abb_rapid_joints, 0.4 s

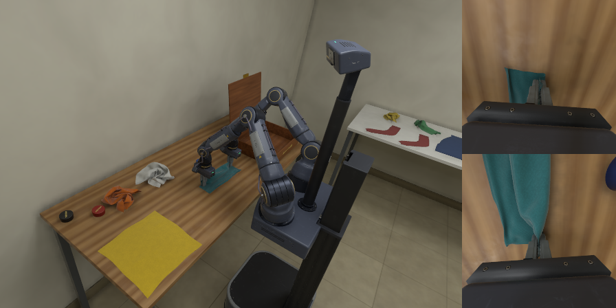R joints -3 55 2 92 -35 40 -57, 509 -148 19, 0 0 -100, 100 0 0, 4. L joints -40 70 -48 90 38 42 -105, 510 102 20, 0 0 -100, 100 -1 0, 3. Torso joints 592. Base. Camera -204 1045 1006, 43 -72 -55, -82 -57 11
T_ROB_R: MoveAbsJ [-2.8,54.7,2.0,92.0,-34.9,40.1,-57.4], vmax, fine, tool0;
T_ROB_R: g_MoveTo 3.8;
T_ROB_L: MoveAbsJ [-40.2,69.8,-47.6,89.9,38.2,42.5,-105.1], vmax, fine, tool0;
T_ROB_L: g_MoveTo 3.4;
Set_torso [592.4];
Set_base [0.0,0.0,0.0];

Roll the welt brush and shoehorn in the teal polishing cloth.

T_ROB_R: MoveAbsJ [-2.8,55.0,2.0,91.8,-34.9,40.1,-57.4], vmax, fine, tool0;
T_ROB_R: g_MoveTo 3.2;
T_ROB_L: MoveAbsJ [-40.1,70.0,-47.6,89.7,38.2,42.4,-105.0], vmax, fine, tool0;
T_ROB_L: g_MoveTo 0.7;
Set_base [-0.1,-0.1,0.0];
